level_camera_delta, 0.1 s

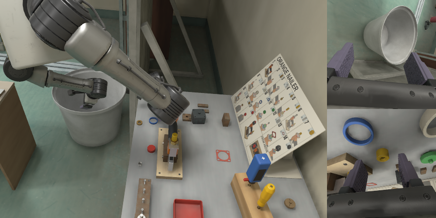R 71 845 895, 36 93 -10, 29 -1 96, 58. L -321 903 1041, -53 72 45, -3 -54 84, 94. Base. Camera 891, 5 67 74, 100 -8 0

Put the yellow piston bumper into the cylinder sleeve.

R507516501500500500480 L500500500 B500500500
